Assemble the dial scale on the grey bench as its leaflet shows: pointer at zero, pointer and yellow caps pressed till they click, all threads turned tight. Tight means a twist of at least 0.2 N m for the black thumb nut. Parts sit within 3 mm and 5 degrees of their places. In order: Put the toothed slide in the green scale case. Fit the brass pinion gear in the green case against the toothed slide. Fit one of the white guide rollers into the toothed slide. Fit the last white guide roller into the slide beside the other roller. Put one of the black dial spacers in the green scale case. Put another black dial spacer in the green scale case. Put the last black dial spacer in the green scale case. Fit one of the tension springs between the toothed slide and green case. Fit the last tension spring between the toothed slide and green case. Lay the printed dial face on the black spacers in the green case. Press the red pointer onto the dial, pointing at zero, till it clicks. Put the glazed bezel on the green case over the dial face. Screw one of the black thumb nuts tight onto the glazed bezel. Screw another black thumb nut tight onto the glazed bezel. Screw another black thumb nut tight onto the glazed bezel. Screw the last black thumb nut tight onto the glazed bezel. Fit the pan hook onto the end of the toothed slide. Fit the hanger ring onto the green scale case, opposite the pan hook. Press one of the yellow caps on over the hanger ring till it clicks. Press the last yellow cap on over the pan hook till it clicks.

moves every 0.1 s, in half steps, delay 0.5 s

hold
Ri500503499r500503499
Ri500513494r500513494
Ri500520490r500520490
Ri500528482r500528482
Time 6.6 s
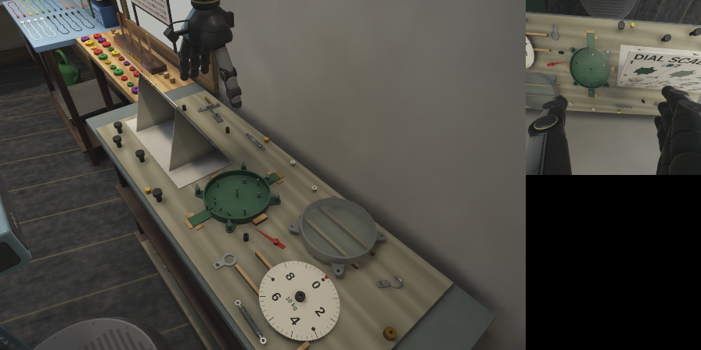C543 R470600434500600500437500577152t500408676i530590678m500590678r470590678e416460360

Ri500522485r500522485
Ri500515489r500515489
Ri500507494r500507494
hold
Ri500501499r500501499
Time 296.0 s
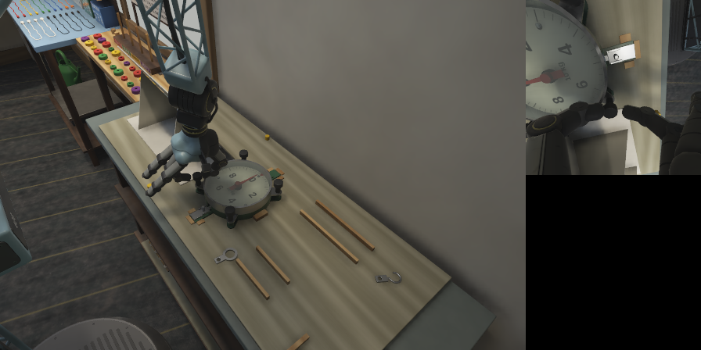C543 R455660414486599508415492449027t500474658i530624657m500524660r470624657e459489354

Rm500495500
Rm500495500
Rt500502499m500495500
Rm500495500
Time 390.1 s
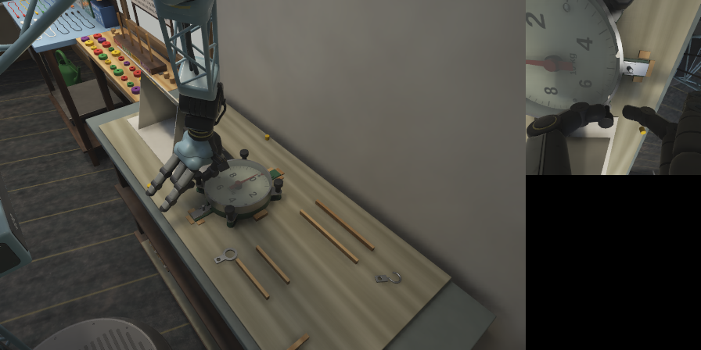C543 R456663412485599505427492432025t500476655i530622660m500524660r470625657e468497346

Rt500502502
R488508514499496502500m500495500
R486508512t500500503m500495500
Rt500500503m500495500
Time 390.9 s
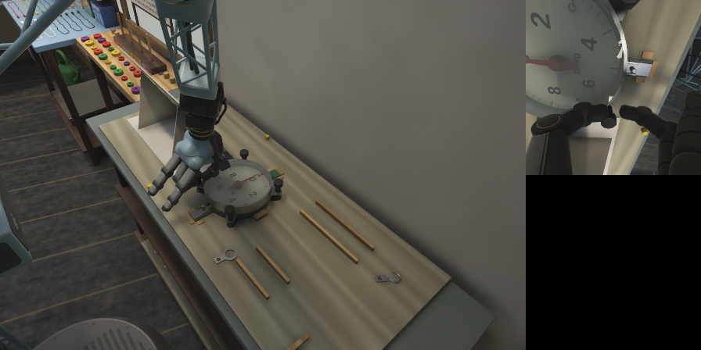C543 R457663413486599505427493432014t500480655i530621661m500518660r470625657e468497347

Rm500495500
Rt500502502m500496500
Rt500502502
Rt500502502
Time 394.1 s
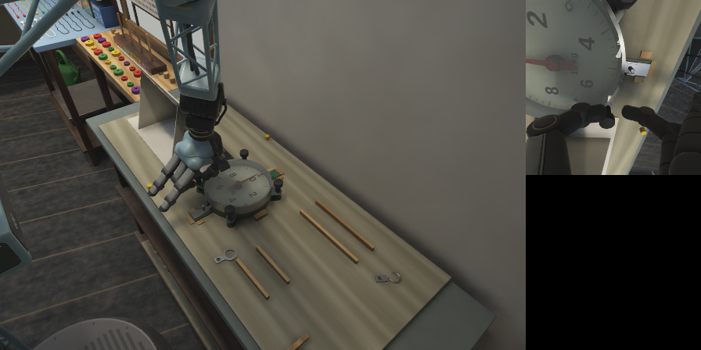C543 R457663412485599505427492432023t500477654i530625657m500523660r470622660e468498346

R491508516
R491510516500494500500t500487508
R491512516t500498504m500497500r500503497
Rt500502503m500496501
Rt500502503m500496501
Rm500495500r500503497
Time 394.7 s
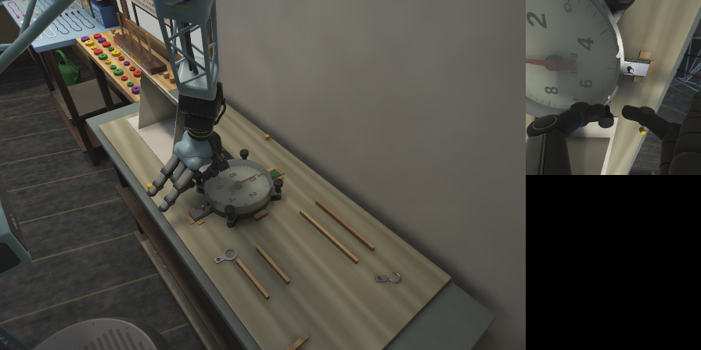C543 R456663412485599505427492432024t500476656i530625657m500523660r470622659e468497346

Rt500500503m500495500
Rt500500503m500495500
Rt500500503m500495500
Rt500501503m500495500
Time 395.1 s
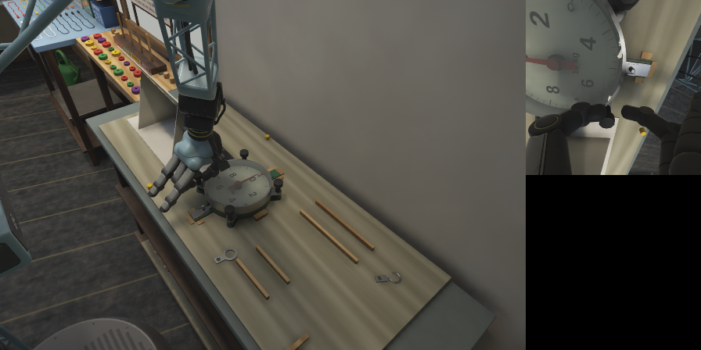C543 R457663413486599505428493431018t500479655i530625657m500521660r470622660e468497347

Rt500501503m500495500
Rt500501503m500495500
Rt500502503m500495500
hold
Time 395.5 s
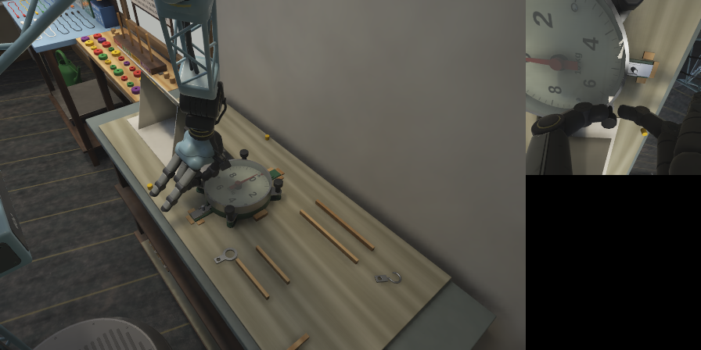C543 R457663413486599505428493431012t500481655i530625657m500516660r470621660e468497347

Rt500502503
R482510508t500502503
hold
Rt500502503
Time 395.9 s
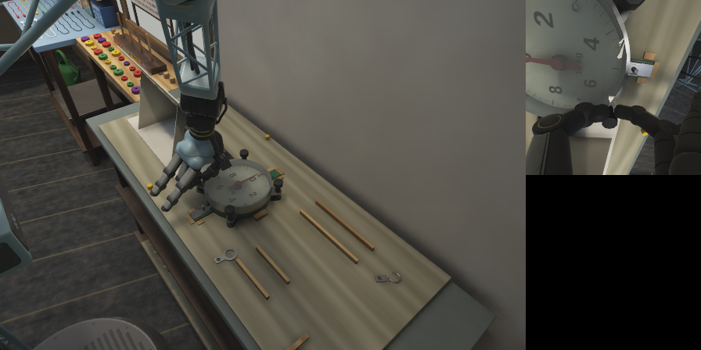C543 R458663413486599505428493431004t500482655i530625657m500510660r470621660e468498347

Rt500502503
hold
Rt500502503
hold
Rt500502503
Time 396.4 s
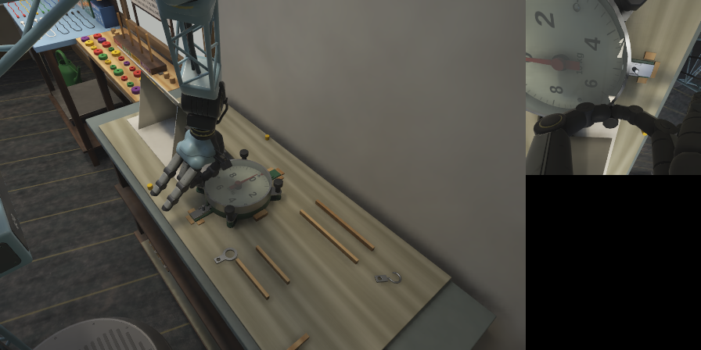C543 R458663413485599505428493431000t500484655i530625657m500507660r470621660e468498346

Rt500499503
R480512507t500501501i500498501m500494497r500502498
Rt500506498i500495504m500486491r500499501
Rt500512495i500492506m500479485r500496503
Rt500513495i500492506m500480485r500493505
Rt500513495i500492506m500480485r500492506
Ri500492506r500492506
Ri500492505r500492505
Rt500513495i500492505r500493505
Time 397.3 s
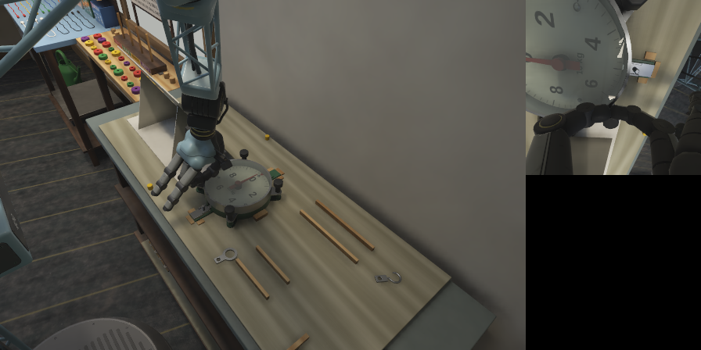C543 R458664413485599505428493431000t500484654i530621660m500503658r470619662e468498347

Ri500492505r500495503
Rt500511496i500496502m500484488r500499500
R481506505t500503500i500507496m500498496r500508494
R481504505t500493504i500517488m500515501r500513491
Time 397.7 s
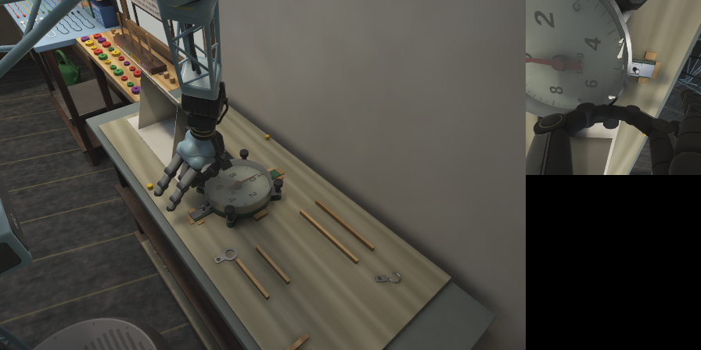C543 R458664413485599505428493431000t500485654i530611667m500502658r470609669e468498347

Rt500489505i500518487m500522502r500515489
Rt500488505i500512490r500513490
Rt500488505i500507495
Rt500488506
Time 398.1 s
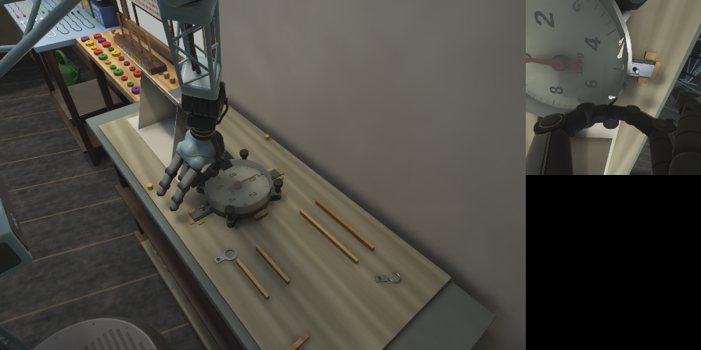C543 R458663413485599505428493431000t500485654i530605671m500502658r470606671e468498346

Rt500488506
Rt500488506
R489506515t500488507
Rt500488507
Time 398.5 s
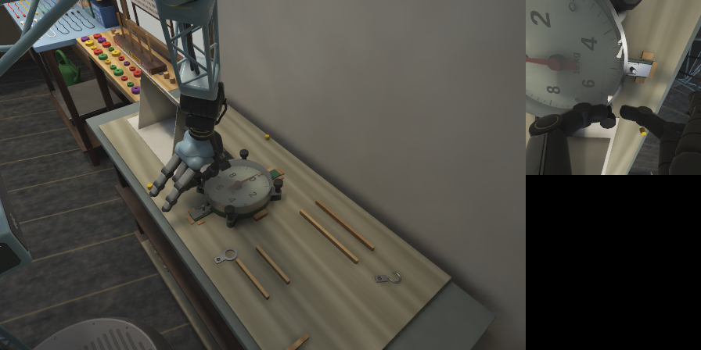C543 R457663412485599505428492431021t500479654i530623658m500523660r470623658e468498346

Rt500487508
Rt500487508
R491508516499496502500t500486509
R491512516
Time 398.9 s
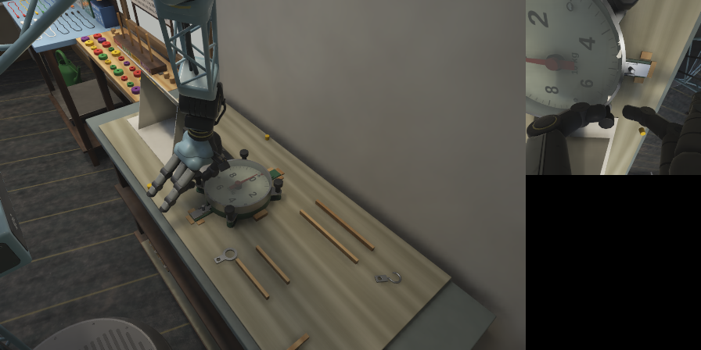C543 R456663412485599505428493431024t500477654i530625657m500524660r470624657e468497347

R492514518499494502500t500498505m500497500
Rt500501503m500495500
Rt500501503
Rt500500503m500495500
R485510511m500495500
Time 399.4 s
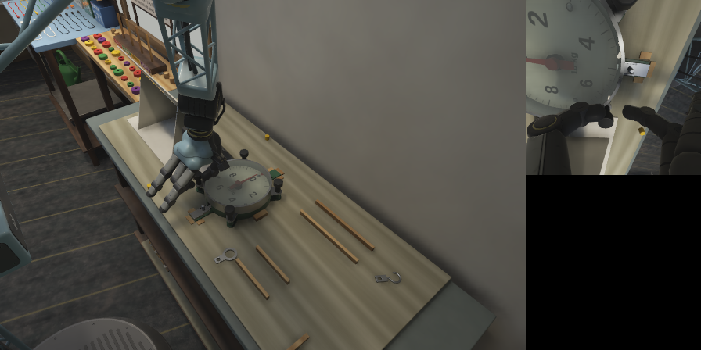C543 R456663412485599505428493431025t500476655i530625657m500524660r470624657e468497346

Rt500499504m500495500
Rt500499504m500495500
Rt500500504m500495500
Rt500500504m500495500
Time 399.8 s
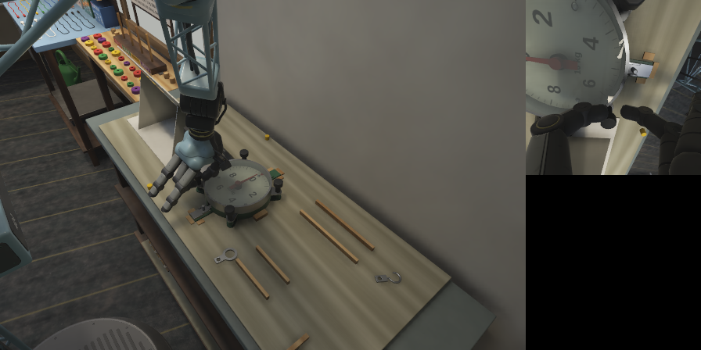C543 R457664413486599505429493430016t500481654i530625657m500520660r470624657e468498347

R484510508t500500504m500495500
Rt500501504m500495500
Rm500496500
Rt500501504
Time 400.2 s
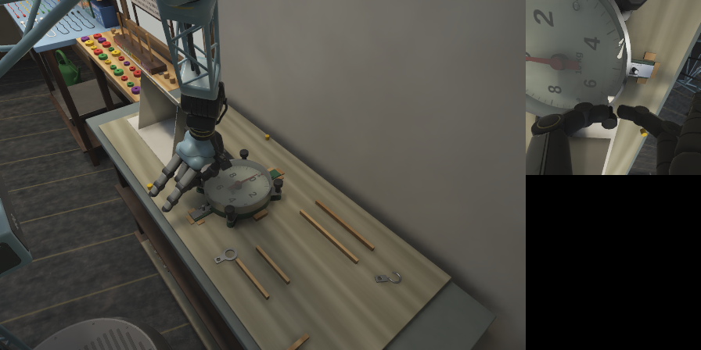C543 R457664413485599505429493430009t500482654i530625657m500514660r470624657e468498347

Rt500501504
hold
Rt500501503
Rt500502503
